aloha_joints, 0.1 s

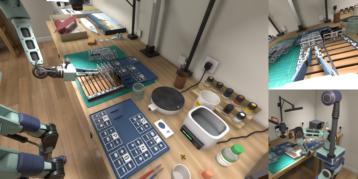R joints -58 74 -17 131 40 -76 29, 502 152 832, 94 1 -33, 1 -100 1, 14. Torso joints 398. Base. Camera 337 -546 1338, 41 61 -68, 85 -52 6
[-1.010, 1.284, -0.304, 2.286, 0.695, -1.318, 0.511, 0.10, 0.398, 0.000, 0.000, 0.000]

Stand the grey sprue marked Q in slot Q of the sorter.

[-0.998, 1.198, -0.313, 2.338, 0.647, -1.238, 0.491, 0.10, 0.398, 0.000, 0.000, 0.000]
